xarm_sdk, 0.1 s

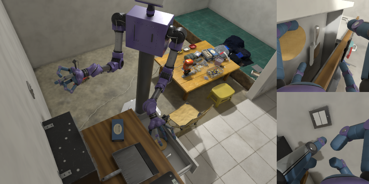R 782 -345 449, 86 -49 10, -17 -48 -86, 14, tips 0 0 179, 34 0 132, 0 34 132, -34 0 132. L 698 420 104, 56 68 -47, -43 73 53, 150, tips 0 85 179, 85 0 179, 0 -84 179, -84 0 179. Camera 1441 464 1443, -62 -22 -75, -39 92 5
right.set_servo_cartesian([781.5, -345.3, 449.3, -83.1, -29.8, -123.1])
right.set_gripper_position(63)
right.move_thumb(0.0, 0.3, 179.0)
right.move_index(34.3, 0.0, 132.3)
right.move_middle(0.2, 34.3, 132.4)
right.move_ring(-34.4, 0.1, 131.8)
left.set_servo_cartesian([698.2, 419.9, 103.6, 131.8, 44.6, 172.5])
left.set_gripper_position(652)
left.move_thumb(0.0, 85.3, 179.0)
left.move_index(85.2, -0.3, 179.2)
left.move_middle(0.1, -84.2, 178.7)
left.move_ring(-84.3, 0.0, 178.8)

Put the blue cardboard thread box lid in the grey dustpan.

right.set_servo_cartesian([781.5, -345.1, 449.3, -83.1, -29.8, -123.1])
right.set_gripper_position(65)
right.move_thumb(0.0, -0.3, 178.6)
right.move_middle(0.1, 33.6, 132.5)
right.move_ring(-34.5, 0.0, 132.3)
left.set_servo_cartesian([701.2, 414.2, 120.5, 126.9, 46.3, 162.0])
left.set_gripper_position(651)
left.move_thumb(0.0, 86.3, 179.0)
left.move_index(86.2, -0.3, 179.2)
left.move_middle(0.1, -86.2, 178.7)
left.move_ring(-86.3, 0.0, 178.8)
